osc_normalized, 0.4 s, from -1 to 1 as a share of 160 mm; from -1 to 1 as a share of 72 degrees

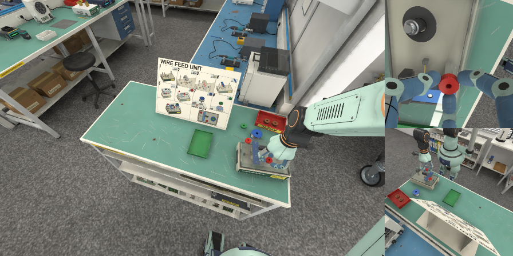R 380 17 942, 0 1 -100, -97 24 0, 25, tips 0 -20 146, 18 10 147, -18 11 146. Base. Camera 41 232 1525, 55 18 -82, 31 -95 0

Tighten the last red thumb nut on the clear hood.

[0.000, 0.000, 0.000, 0.001, 0.000, 0.014, 0.91, 0.000, 0.019, -0.003, -0.012, -0.007, 0.001, 0.012, -0.012, -0.004, 0.000, 0.000, 0.000]
